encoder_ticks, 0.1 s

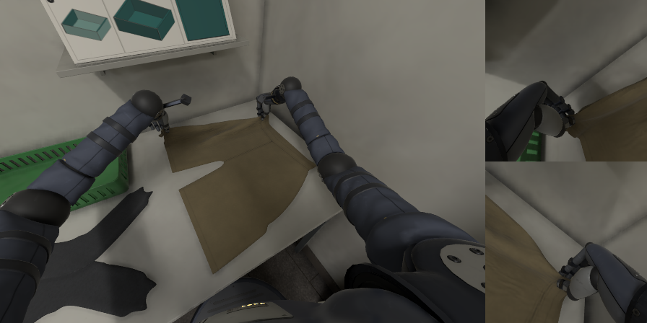R joints 57 21 -20 58 38 -65 -10, 761 -268 434, 13 4 -99, 96 26 14, 2, tips 16 31 124, 21 48 125, 4 48 126, -13 47 122, -28 49 109. L joints 68 22 -60 78 24 -80 58, 719 134 477, 18 4 -98, -96 -21 -19, 0, tips 16 -34 124, 22 -48 125, 4 -45 124, -12 -47 122, -28 -49 110. Torso joints 598. Base. Head -14 49. Camera 126 -20 889, 64 -16 -75, -25 -97 0
2696,2282,1815,2702,2477,1308,1931,2,16,31,124,21,48,125,4,48,126,-13,47,122,-28,49,109,2827,2293,1362,2939,2325,1136,2711,0,16,-34,124,22,-48,125,4,-45,124,-12,-47,122,-28,-49,110,598,0,0,2048,1885,2603

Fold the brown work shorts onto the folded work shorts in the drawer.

2670,2298,1826,2757,2481,1304,1943,0,20,69,106,18,26,114,5,36,119,-12,47,122,-28,49,109,2827,2310,1358,3019,2312,1086,2740,0,20,-72,104,18,-27,114,6,-37,119,-12,-47,122,-28,-49,110,598,0,0,2048,1884,2602
